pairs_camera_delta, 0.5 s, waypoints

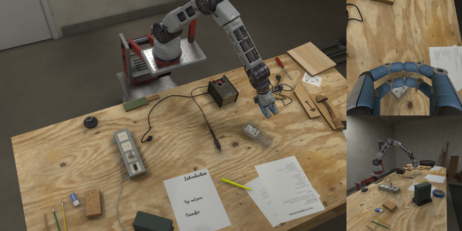R 468 -7 1579, 38 71 60, 22 56 -80, 0, tips 18 -8 130, 18 6 130, -18 8 131, -18 -8 131. Camera 1380, 4 -59 -81

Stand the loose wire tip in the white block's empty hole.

position x=-63 y=-8 z=-6 rotation rx=+0.0 ry=-36.4 rz=-3.6 thumb thumb_x=+0 thumb_y=+0 thumb_z=+0 index index_x=+0 index_y=-1 index_z=-1 middle middle_x=+0 middle_y=-4 middle_z=-2 ring ring_x=+0 ring_y=+4 ring_z=-3
